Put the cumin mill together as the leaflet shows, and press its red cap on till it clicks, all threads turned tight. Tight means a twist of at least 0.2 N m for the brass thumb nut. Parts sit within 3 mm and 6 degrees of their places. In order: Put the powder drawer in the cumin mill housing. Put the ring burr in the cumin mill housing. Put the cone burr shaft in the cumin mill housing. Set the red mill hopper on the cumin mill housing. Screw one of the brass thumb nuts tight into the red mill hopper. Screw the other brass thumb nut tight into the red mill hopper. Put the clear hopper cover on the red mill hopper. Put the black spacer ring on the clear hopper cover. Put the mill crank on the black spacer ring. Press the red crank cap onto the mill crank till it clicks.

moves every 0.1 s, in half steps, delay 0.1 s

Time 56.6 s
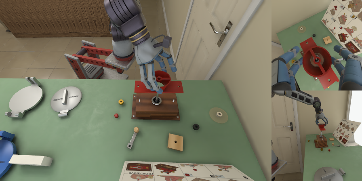C554 R524590325549581468446500416094t519445647i518555647m482543648r482458648e475516435

R500546500
R498536501
R498522501
R500510500
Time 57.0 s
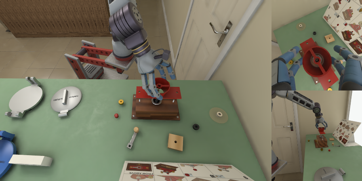C554 R524599325549581468446500416094t519445647i518555647m482543648r482458648e475516433

R500504500
hold
hold
R500500500
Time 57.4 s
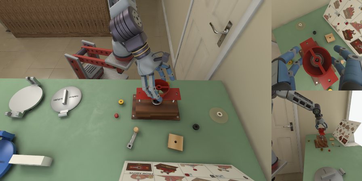C554 R524600325549581468446500416094t519445647i518555647m482543648r482458648e475516433

hold
hold
R500508503
R500518503
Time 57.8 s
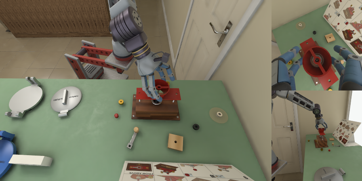C554 R524600325549581468446500416094t519445647i518555647m482543648r482458648e475516432

R500520503
R498516501
R500510500
R500504500
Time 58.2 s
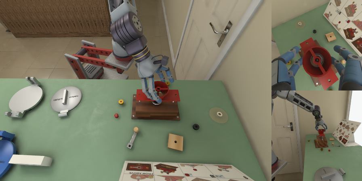C554 R524604326549581468446500416094t519445647i518555647m482543648r482458648e476517431

hold
hold
R500518500
R500534500
